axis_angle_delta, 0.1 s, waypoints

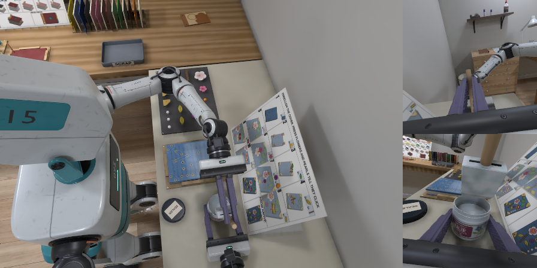R 443 -103 18, 2 95 -31, 100 -2 0, 78. L 444 -178 206, -2 -98 -19, -100 2 0, 11. Base. Camera 319 -290 898, 12 48 -87, 98 -18 3

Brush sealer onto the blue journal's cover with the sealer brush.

right position: 0.0 0.0 0.0; rotation: -0.90 0.39 -0.18 0.5; gripper: 6.9
left position: -0.1 0.2 -0.1; rotation: 0.89 -0.32 0.32 0.2; gripper: 0.0
base: 0.0 0.0 0.0
